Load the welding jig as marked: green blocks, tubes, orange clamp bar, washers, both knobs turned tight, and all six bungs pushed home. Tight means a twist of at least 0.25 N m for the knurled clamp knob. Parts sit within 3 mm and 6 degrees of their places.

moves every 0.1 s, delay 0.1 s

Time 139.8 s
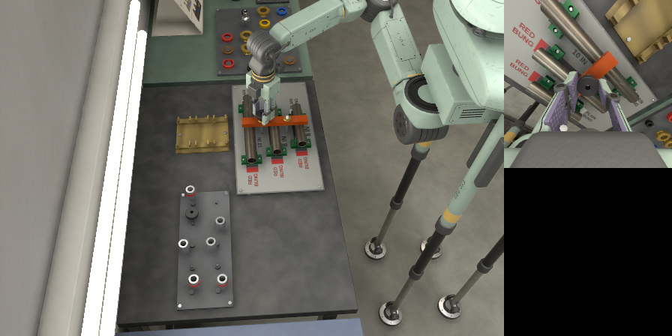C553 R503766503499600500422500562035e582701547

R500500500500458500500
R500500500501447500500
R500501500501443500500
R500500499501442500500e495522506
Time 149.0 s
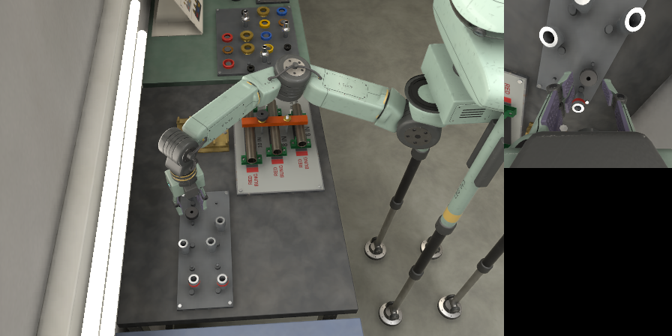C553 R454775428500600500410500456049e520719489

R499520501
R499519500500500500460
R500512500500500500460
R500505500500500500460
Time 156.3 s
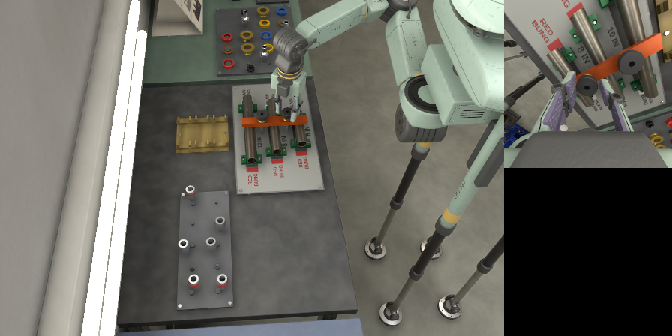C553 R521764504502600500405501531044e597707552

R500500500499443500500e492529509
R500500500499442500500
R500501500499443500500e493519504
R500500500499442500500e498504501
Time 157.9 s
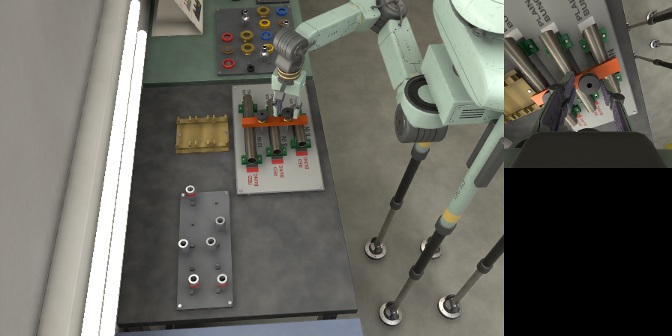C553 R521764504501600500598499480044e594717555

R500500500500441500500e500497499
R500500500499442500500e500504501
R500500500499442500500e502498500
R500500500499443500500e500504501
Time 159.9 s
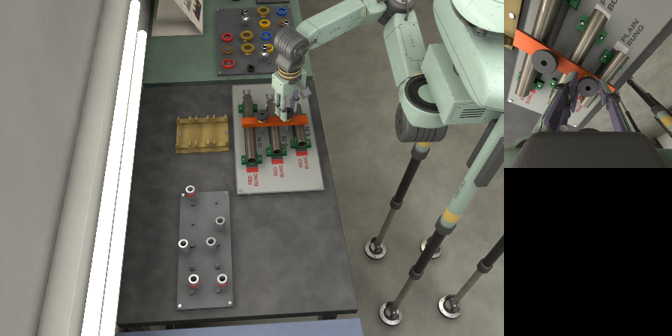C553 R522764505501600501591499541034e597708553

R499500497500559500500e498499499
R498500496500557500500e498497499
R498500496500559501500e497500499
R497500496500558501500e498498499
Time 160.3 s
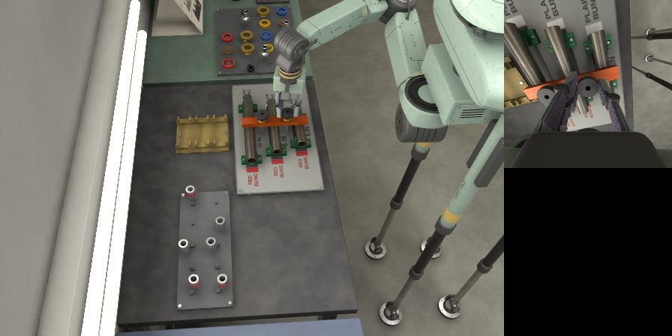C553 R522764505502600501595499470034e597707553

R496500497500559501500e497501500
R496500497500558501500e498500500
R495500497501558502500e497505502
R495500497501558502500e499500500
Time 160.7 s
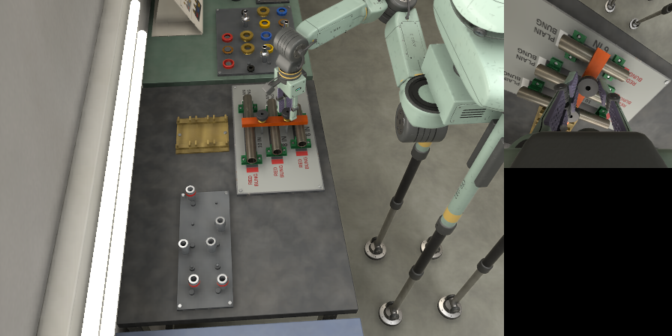C553 R523765504503600501533499406034e597707553

R495500498501559502500e499503501
R495500499501559502500e501497499
R495500499502559502500e499501500
R495500500502559502500e500496498
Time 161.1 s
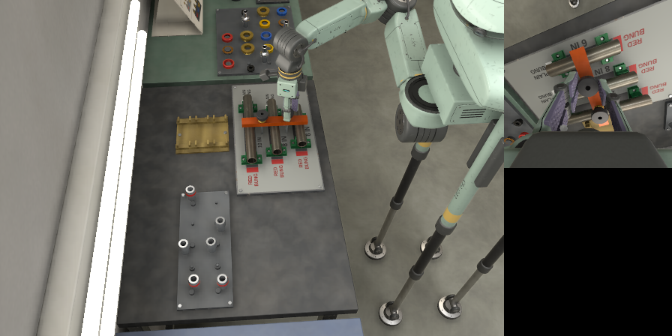C553 R523765504503600499452501412034e597707553

R495500500502557501500e498500500
R495500501502558501500e498499499
R496500501502558501500e497502500
R496500501502558500500e499497499
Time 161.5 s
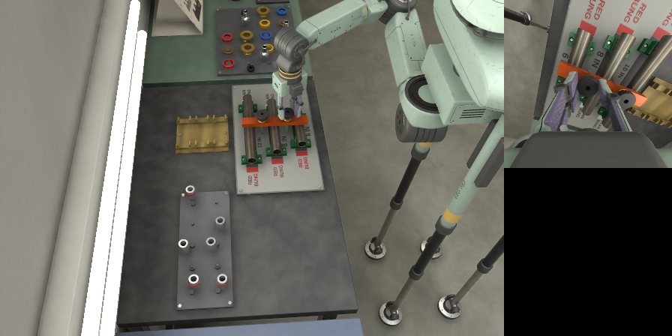C553 R522765503502600499403501475034e597707553

R497500502502559500500e498499499
R497500502502557500500
R498500502502547500500e502486495
R498500502501537500500
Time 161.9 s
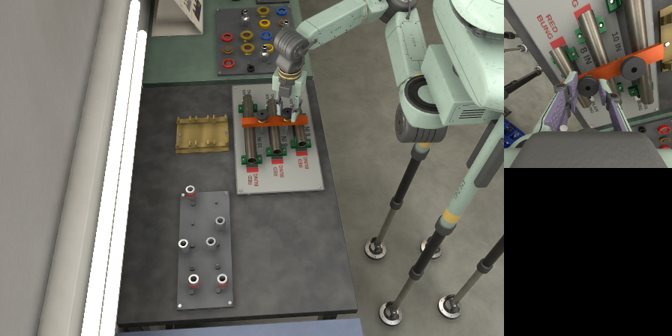C553 R522765503501600499413501550034e598704552

R499500502501521500500
hold
hold
hold
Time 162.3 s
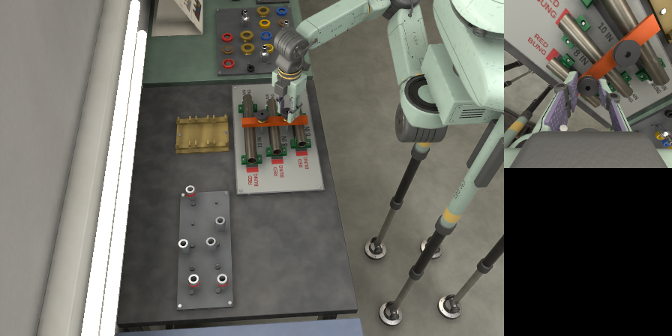C553 R522765503501600499424501565034e598702551

R499500501500487500510
R499500501500473500500
R499500501500457500500
R500500500500448500500
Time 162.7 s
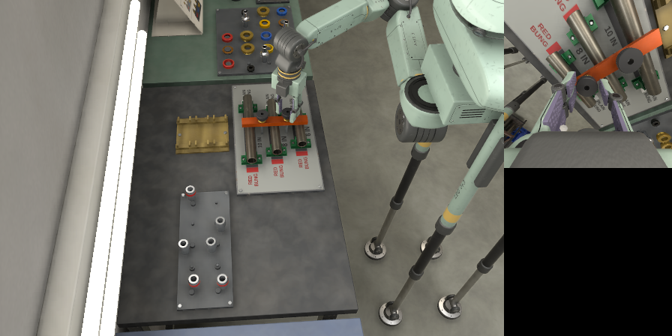C553 R521765504501600499407501537044e597706552

R500500500500443500500e492526508
R501500500500442500500
R500500500499441500500
R500500500499442500500e496510502
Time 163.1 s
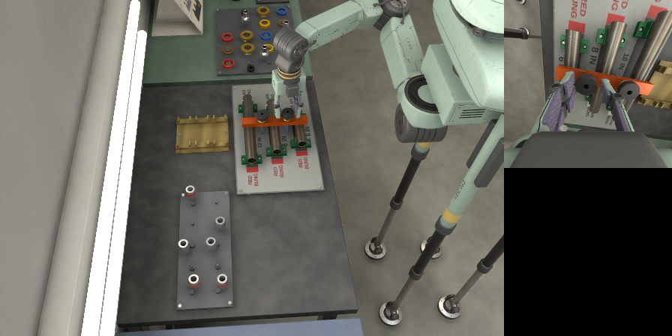C553 R522765504502600500409501458044e594716555

R500500500500441500500e497505501
R500500500500442500500e499499500
R500501500499442500500e499501500
R500500500499441500500e501497499
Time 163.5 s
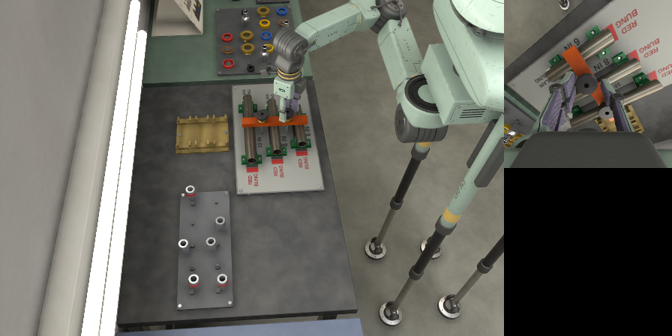C553 R521765504502600500470501405044e593717555

R500500500499441500500e500498499
R500500500500441500500e499504501
R500500500500442500500e500502501
R500500500499441500500e500500500
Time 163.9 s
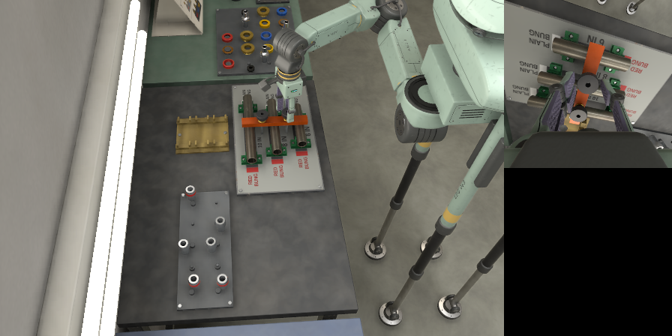C553 R521765504501600501549500413044e593718555

R500500500499441500500e502495499
R500500500499443500500
R500500500500442500500e501499500
R500500500499442500500e500501500
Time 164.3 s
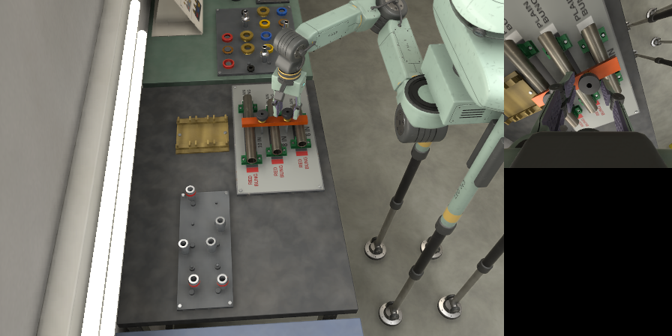C553 R521765504501600500597499477044e593718555

R500500500500441500500e501499500
R500500500499442500500e500502500
R500500500500441500500e501497499
R500500500499442500500e501499500
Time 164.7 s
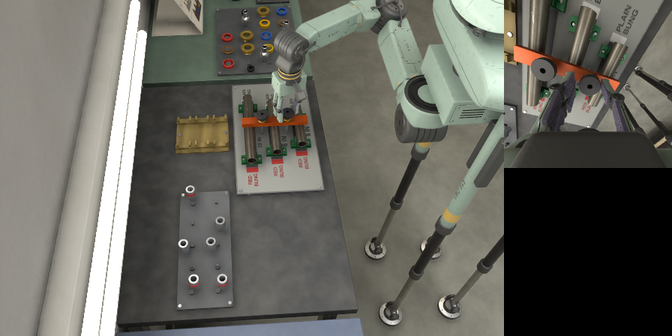C553 R521765504501600500588499548044e594718555

R500500500499442500500e500503501
R500500501499442500500e500501500
R500500500500441500500
R500500500500443500500e495513502
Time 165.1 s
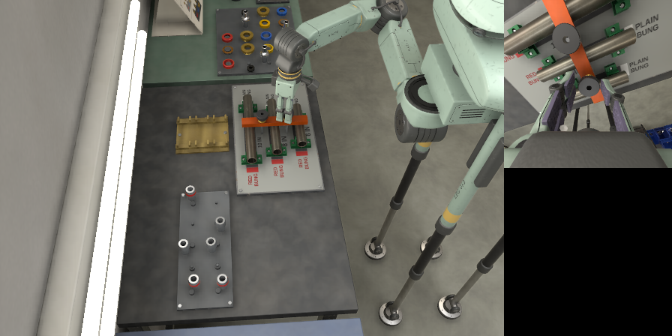C553 R521764504501600500513500599044e594719556

R500501500500453500500
R500500500500466500460
R500500500500492500460
R500500500500518500460
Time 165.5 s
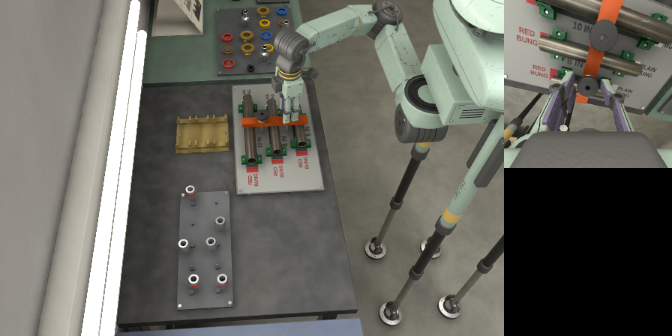C553 R521765504501600500468500595041e592724556

R500500500500540500460
R500500500501552500500
R500500499501558500500e507474495
R500500499501559500500
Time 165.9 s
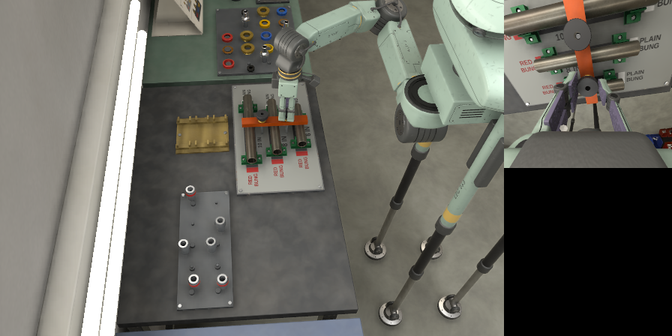C553 R521765504500600500533500594034e595716555

R500500498500558500500
R500500498500558500500
R499500497501558500500e502482494
R499500497501559500500e500489496
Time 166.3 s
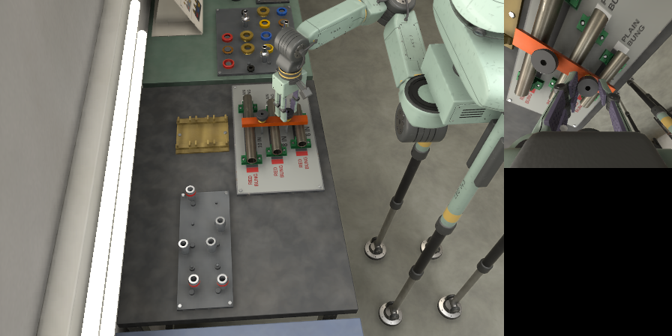C553 R522765505501600501591499541034e597707553

R498500497500559500500e496501500
R498500497500558500500e498499500
R497500497500558501500e497503501
R497500497500558501500e499498499
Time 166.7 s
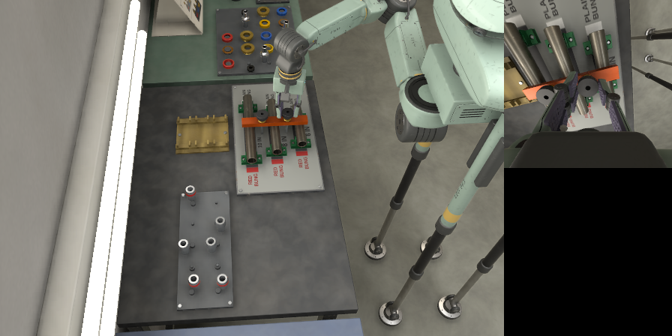C553 R522765505502600502591498459034e597707552

R496500497500558502500e499503501
R496500497500558502500e500498499
R496500498500558502500e499503501
R496500498501559502500e499501500
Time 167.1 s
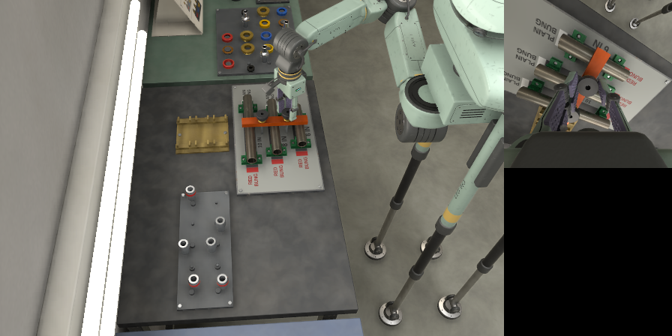C553 R523765504503600501542499409034e597707552

R495500498501559502500e498504501
R495500499501559502500e499499499
R495500499502559501500e499501501
R496500500502558501500e499498499
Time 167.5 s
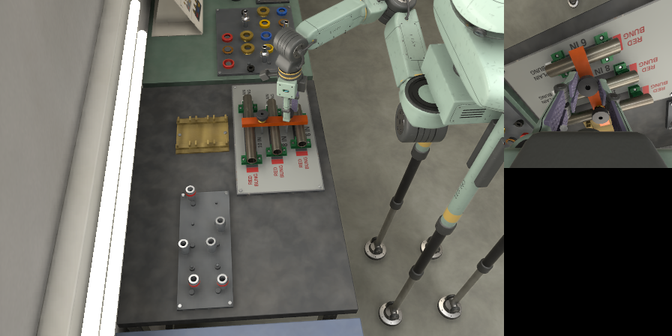C553 R523765504503600499461500408034e597707553

R496500500502558501500e499500500
R496500500502560501500e500496499
R496500501502559501500e499499499
R497500501502558500500e499496498
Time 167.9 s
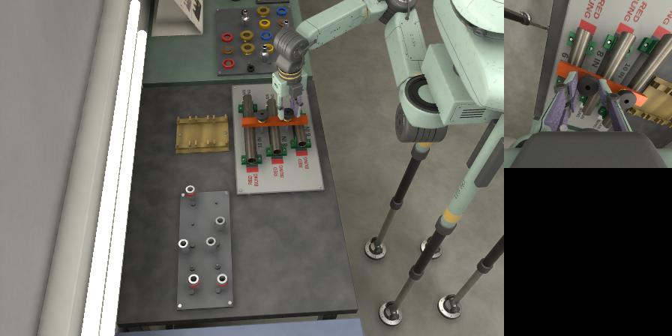C553 R522765504502600499403501476034e597707553

R497500501502558500500e498499499
R497500501502558500500
R498500501501548500500e502486495
R498500501501538500500e501492497
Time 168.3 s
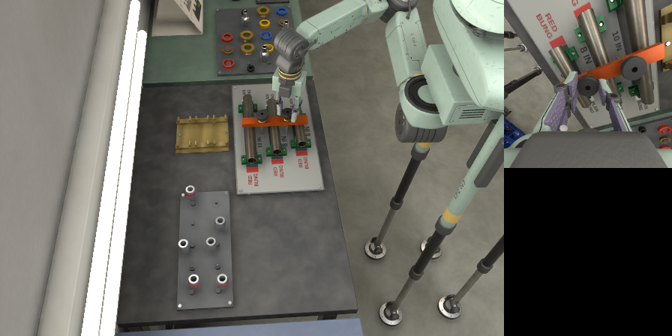C553 R522765504501600499414502550034e598704551

R499500501501521500500
hold
hold
hold
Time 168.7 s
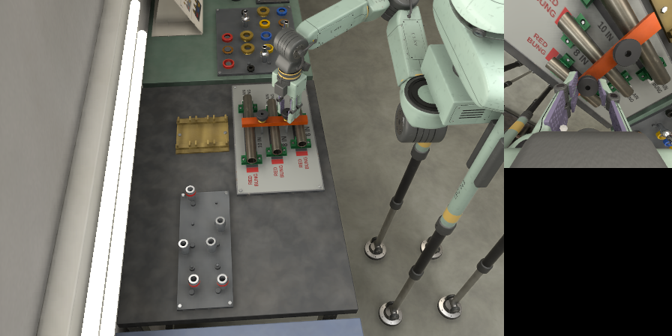C553 R522765504501600499425502566034e598703551

R499500501500488500510e497508503
R499500501500475500500
R499500500500461500500
R500500500500450500500
